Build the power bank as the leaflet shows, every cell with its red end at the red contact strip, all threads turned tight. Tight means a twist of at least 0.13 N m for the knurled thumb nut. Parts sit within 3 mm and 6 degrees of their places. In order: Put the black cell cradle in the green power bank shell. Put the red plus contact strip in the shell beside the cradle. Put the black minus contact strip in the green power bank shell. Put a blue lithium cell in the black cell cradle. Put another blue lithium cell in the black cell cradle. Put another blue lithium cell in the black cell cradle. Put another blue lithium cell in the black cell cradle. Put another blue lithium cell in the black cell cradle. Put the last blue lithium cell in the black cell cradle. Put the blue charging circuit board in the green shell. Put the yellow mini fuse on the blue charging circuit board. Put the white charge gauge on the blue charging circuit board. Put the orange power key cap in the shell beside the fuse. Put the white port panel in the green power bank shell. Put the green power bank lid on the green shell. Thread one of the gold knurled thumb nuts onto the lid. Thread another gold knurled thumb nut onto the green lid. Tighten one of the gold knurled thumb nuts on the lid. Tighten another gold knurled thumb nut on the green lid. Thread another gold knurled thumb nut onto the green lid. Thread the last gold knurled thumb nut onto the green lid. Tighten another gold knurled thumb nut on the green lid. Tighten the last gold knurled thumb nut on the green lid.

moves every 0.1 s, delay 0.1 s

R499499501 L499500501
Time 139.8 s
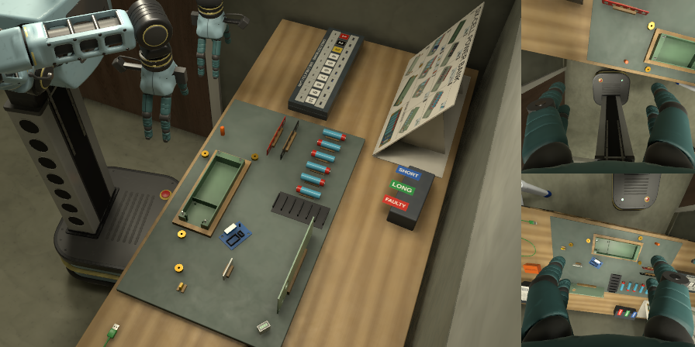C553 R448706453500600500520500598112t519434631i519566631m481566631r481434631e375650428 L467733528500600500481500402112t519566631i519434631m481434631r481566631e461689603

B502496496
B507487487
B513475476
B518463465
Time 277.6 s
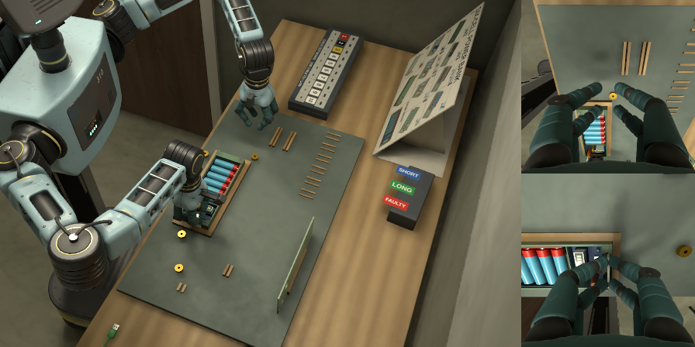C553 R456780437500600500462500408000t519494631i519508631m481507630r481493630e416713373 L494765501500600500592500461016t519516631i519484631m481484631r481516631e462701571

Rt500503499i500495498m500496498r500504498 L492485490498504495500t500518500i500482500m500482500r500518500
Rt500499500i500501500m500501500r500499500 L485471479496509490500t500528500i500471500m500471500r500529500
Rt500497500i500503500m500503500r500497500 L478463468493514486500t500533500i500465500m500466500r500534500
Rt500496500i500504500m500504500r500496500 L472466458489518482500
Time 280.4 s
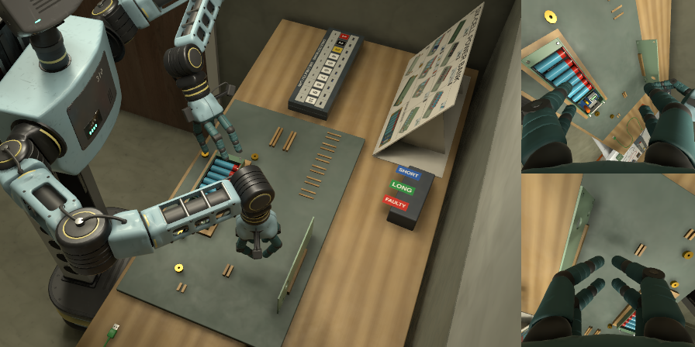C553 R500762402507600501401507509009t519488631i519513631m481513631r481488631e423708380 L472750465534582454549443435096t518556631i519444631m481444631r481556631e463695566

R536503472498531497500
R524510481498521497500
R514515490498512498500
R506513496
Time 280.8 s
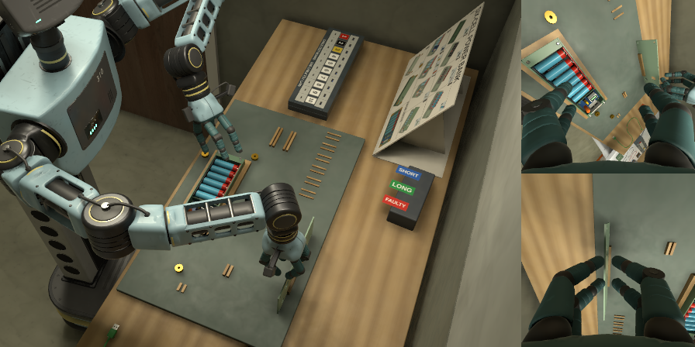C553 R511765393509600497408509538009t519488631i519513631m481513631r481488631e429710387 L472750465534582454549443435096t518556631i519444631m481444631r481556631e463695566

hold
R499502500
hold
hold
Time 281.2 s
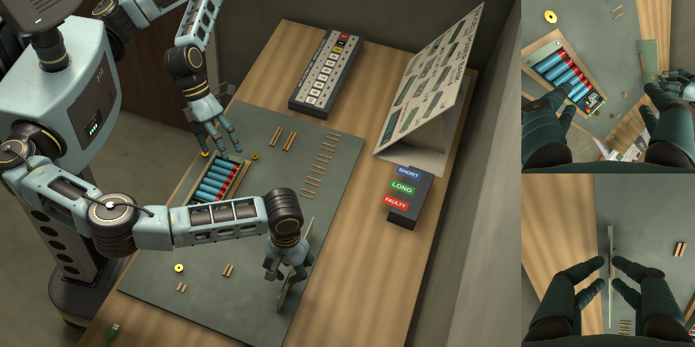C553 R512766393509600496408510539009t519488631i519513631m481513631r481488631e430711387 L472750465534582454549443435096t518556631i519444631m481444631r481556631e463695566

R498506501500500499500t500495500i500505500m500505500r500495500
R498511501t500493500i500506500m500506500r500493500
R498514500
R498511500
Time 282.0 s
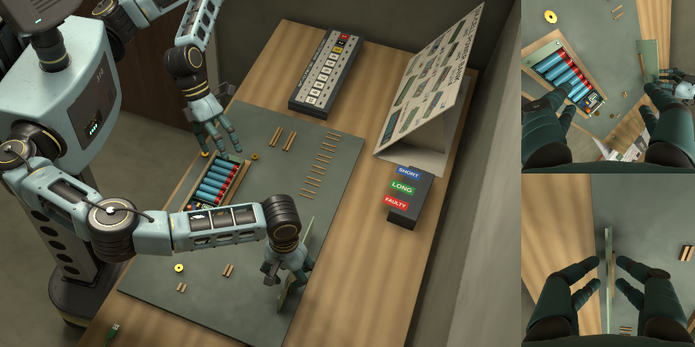C553 R511772393510599496409511539021t519481631i519518632m481519631r481481631e429713386 L472750465534582454549443435096t518556631i519444631m481444631r481556631e463695566

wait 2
Rt500506500i500494500m500494500r500506500
hold
Rt500506500i500494500r500506500
Rt500506500i500494500m500494500r500506500
Rt500506500i500494500m500494500r500506500
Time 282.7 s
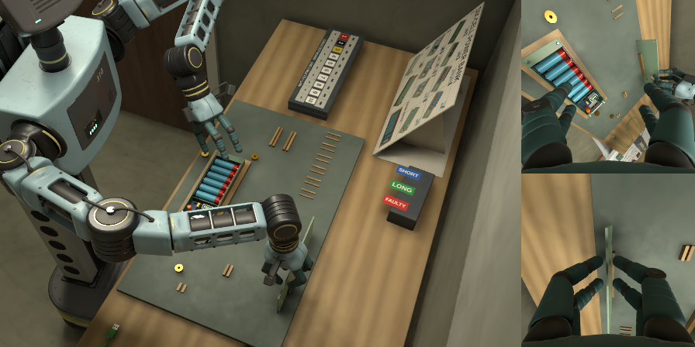C553 R511772393510599496409511539008t519488631i519512632m481513631r481487631e429713386 L472750465534582454549443435096t518556631i519444631m481444631r481556631e463695566

Rt500506500i500494500m500494500r500506500
Rt500506500i500494500m500494500r500506500
Rt500504498i500493497m500494497r500506497
Rt500511494i500482490m500483491r500517491
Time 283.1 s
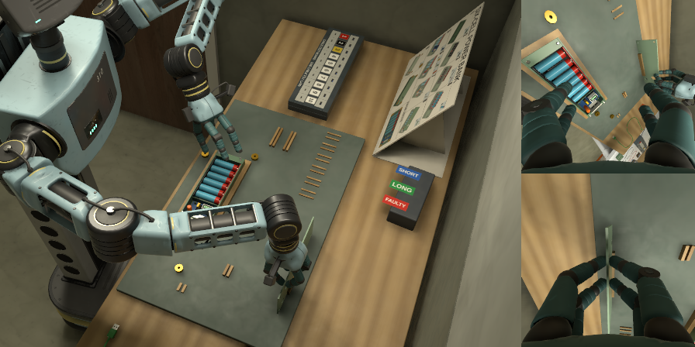C553 R511771393510599496409511539000t519492632i519508632m481508632r481492632e429713386 L472750465534582454549443435096t518556631i519444631m481444631r481556631e463695566

Rt500518488i500472481m500473482r500526482
R499497500t500520488i500470480m500471481r500529481
R499488500
R498479501r500528482
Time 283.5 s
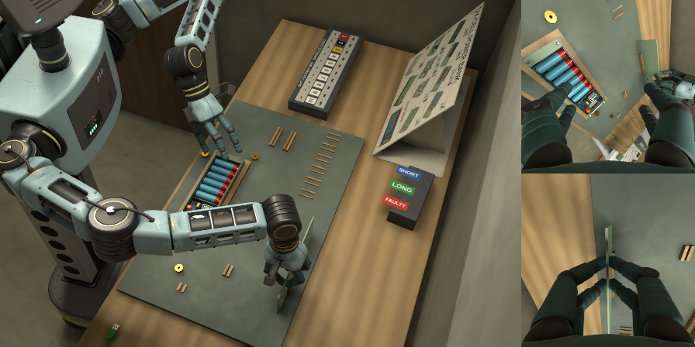C553 R511771393510599496409511539000t519493630i519506631m481506630r481494631e429712387 L472750465534582454549443435096t518556631i519444631m481444631r481556631e463695566

R494473505501501502500
R488473509502503506500
R480480517505507511500
R472490523508510516500
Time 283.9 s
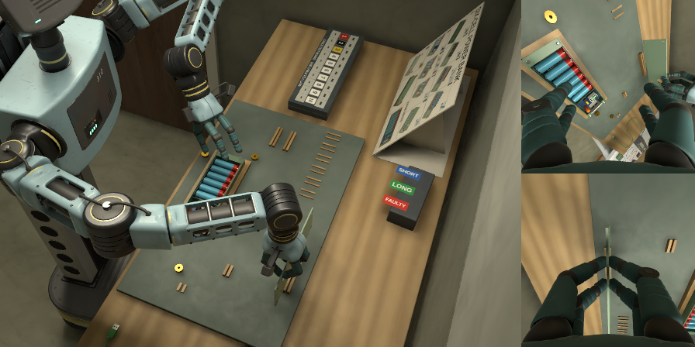C553 R508762396504600498410504543000t519493630i519506631m481506631r481494631e429709387 L472750465534582454549443435096t518556631i519444631m481444631r481556631e463695566

R465497529511512520500
R460500532513513522500e501503502
R457500533515514523500
R456500533516514523500
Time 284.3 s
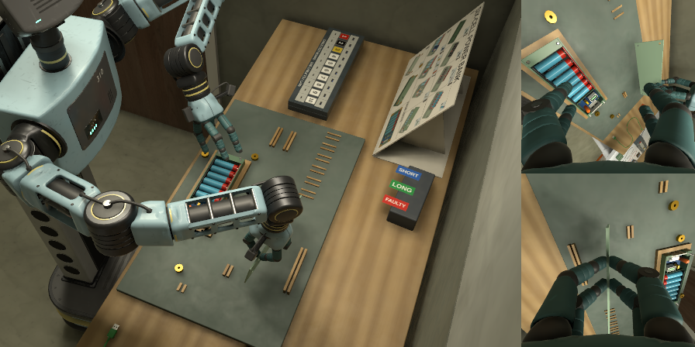C553 R495761407481597514420476555000t519494630i519506631m481506631r481494631e429709387 L472750465534582454549443435096t518556631i519444631m481444631r481556631e463695566

R456500533517514523500
R456501533518514522500
R456501533519514521500
R457502531520514519500
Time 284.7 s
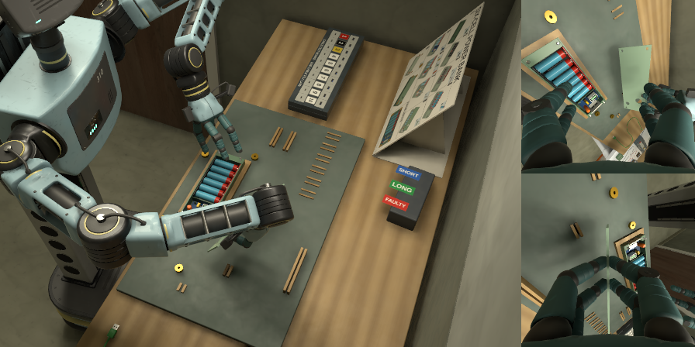C553 R479761419462584538440446559000t519494630i519506631m481506631r481494630e425714381 L473750465534582454549443435096t518556631i519444631m481444631r481556631e463695566

R462501527518512517500
R469500522515510513500
R479500515510507509500
R487501509506504506500 L499500499
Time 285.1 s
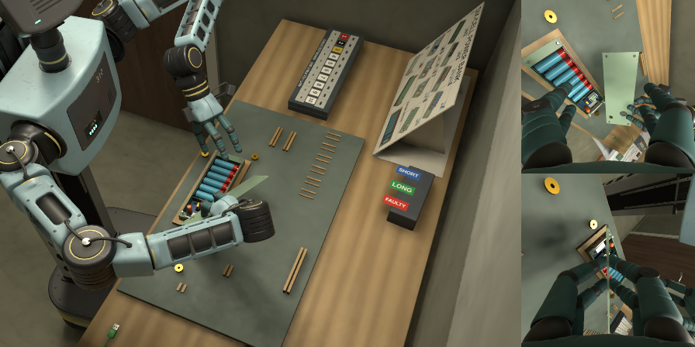C553 R468762428456569558458427554000t519494630i519506631m481506631r481494630e419719374 L472750465534582454549443435096t518556631i519444631m481444631r481556631e463695566

R494500505504502503500 L496503489
L494508477e508496472
L496517467e512500462
L500524464e512505458
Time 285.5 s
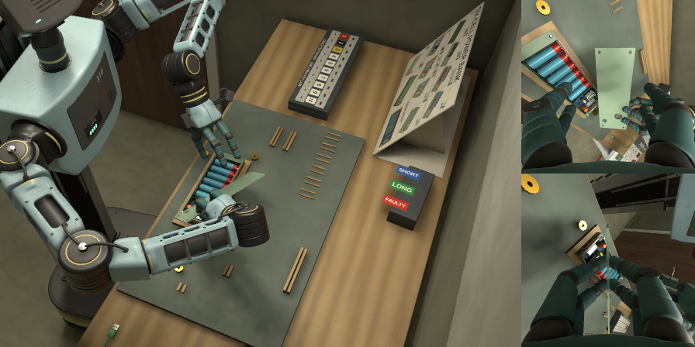C553 R466762429455565561461424552000t519494630i519506631m481506631r481494630e418720374 L471753458534582454549443434096t518556631i519444631m481444631r481556631e465695558

L503525472
L504520483
L502511493
hold
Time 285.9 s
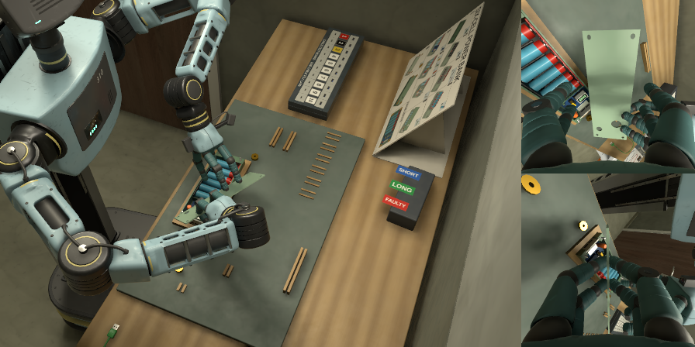C553 R466762429455565561461424552000t519494630i519506631m481506631r481494630e418720374 L473760450534582454549443434096t518556631i519444631m481444631r481556631e468697548

hold
hold
hold
L501500500498500498500
L502502499496500497500
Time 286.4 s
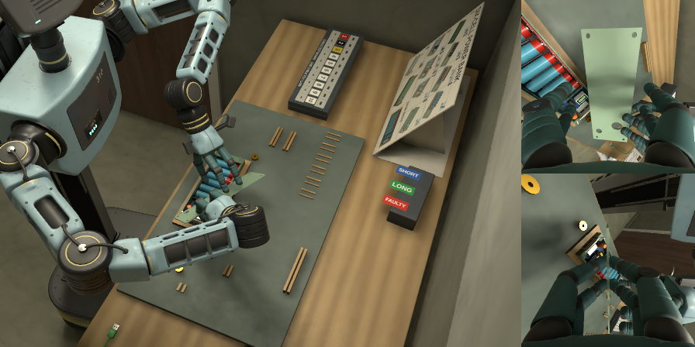C553 R466762429455565561461424552000t519494630i519506631m481506631r481494630e418720374 L473761450535582454549442435096t518556631i519444631m481444631r481556631e468698548

L503504497495499496500
Rt500518490i500471480m500472481 L504507495495499496500
L505510493495499497500
L505512492496500497500
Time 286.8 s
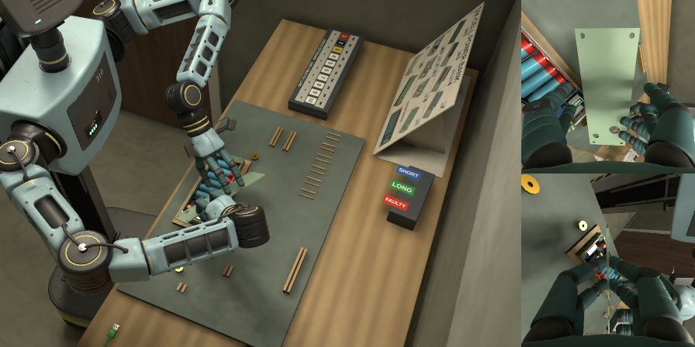C553 R466762429455565561461424552000t519494630i519506631m481506630r481494630e418720374 L475763448539577449547436439096t518556631i519444631m481444631r481556631e469700548

L504511494
L502508497
L500504500
L499502501
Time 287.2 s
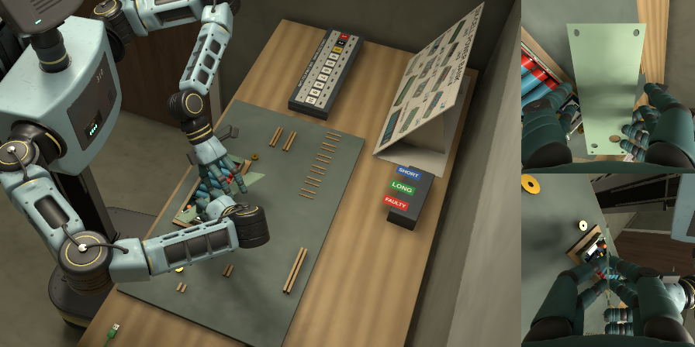C553 R466762429455565561461424552000t519494630i519506631m481506630r481494630e418720374 L476766446540575448546434440096t518556631i519444631m481444631r481556631e470703546

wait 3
L499499501
L499499502
hold
hold
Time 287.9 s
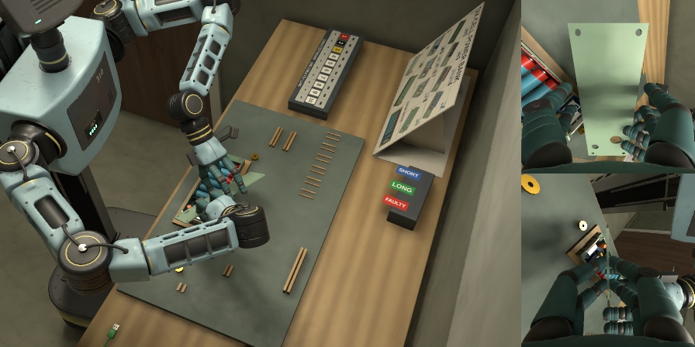C553 R466762429455565561461424552000t519494630i519506631m481506630r481494630e418720374 L476767446540575448546434440096t518556631i519444631m481444631r481556631e470703547

hold
Lt500494500i500506500m500505500r500494500
Lt500488500i500512500m500511500r500488500
Lm500511500
Lt500497500i500506500m500505500r500495500
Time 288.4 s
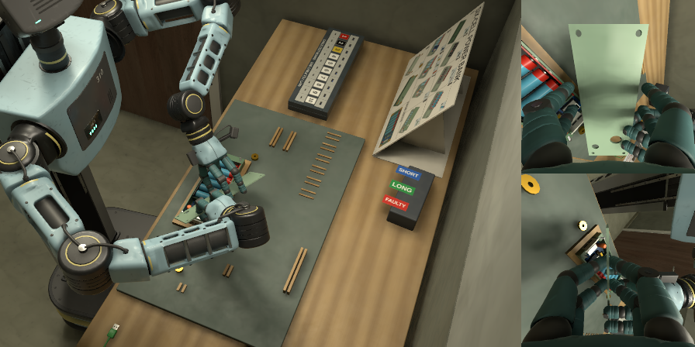C553 R466762429455565561461424552000t519494630i519506631m481506630r481494630e418720374 L476767446540575448546434440081t518548631i519451631m481450631r481549631e470703547

Lt500493500i500512500m500512500r500488500
Lt500487500i500520500m500519500r500480500
Li500521499m500520499r500479499
Lt500487500
Lt500488500m500518499
Li500519499
Lm500517500
hold
Rt500514493i500477485m500478486r500521487 Lt500489500r500482500
Rt500505498i500492496m500492496r500508496
Rt500499500i500501500m500501500r500499500
Rt500497500i500503500m500503500r500497500 Lt500488500m500518499r500480499
Rt500495500i500504500m500505500r500495500
Rt500486500i500514500m500513500r500486500
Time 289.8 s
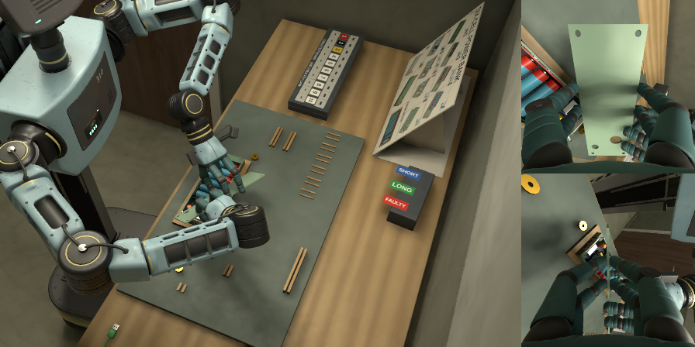C553 R466762429455565561461424552002t519491631i519509631m481509631r481491631e418720374 L476767446540575448546434440075t518545631i519454631m481455632r481545632e470703547

Ri500512500r500488500
Rt500493500m500508500r500492500
Ri500503500
hold
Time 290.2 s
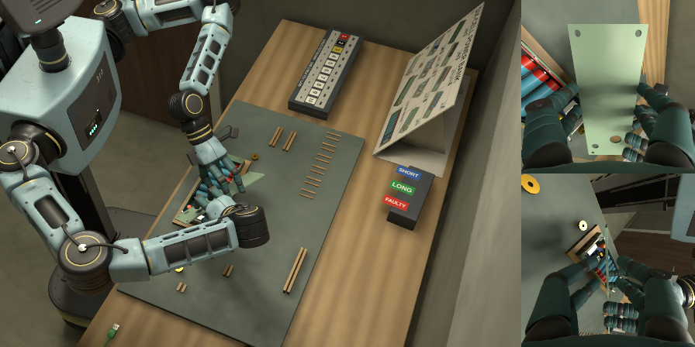C553 R466762429455565561461424552026t519479631i519521631m481521631r481479631e418720374 L476767446540575448546434440075t518545631i519454631m481455632r481545632e470703547

R499499500
R501496497
R504492494
R505487490498497499500 L498499502501498501500
R504485487496494497500 L498498505503496503500
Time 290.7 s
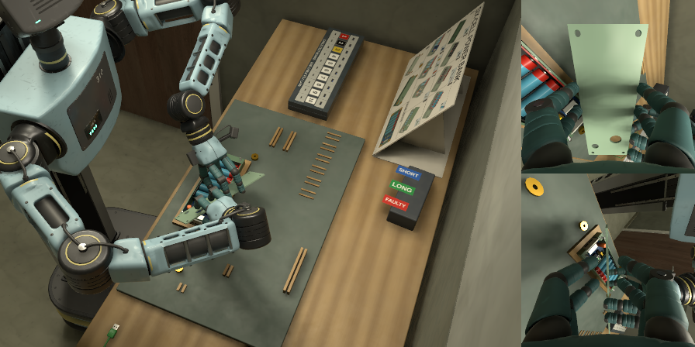C553 R468759427455566560460425552026t519479631i519521631m481521631r481479631e418719374 L476767447540576448546435440075t518545631i519454631m481455632r481545632e470703547

R498486487493489494500 L497497509507493506500e498489494
R492489489490483490500 L497496512511490510500
R485492490487477486500 L496495516514486513500
R480494490485473483500 L495495519516484516500
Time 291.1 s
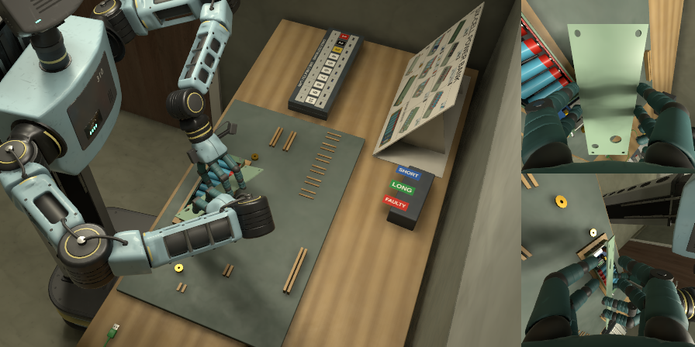C553 R466756422453577544443436551026t519479631i519521631m481521631r481479631e419715375 L475766451537585462560447440075t518545631i519454631m481455632r481545632e469699544

R477495490486471480500 L494497521517482519500
R476496490487470479500 L495499521516482520500
R476500489490469477500 L495506521515482521500
R476505488492469477500e470494482 L496514520513483520500
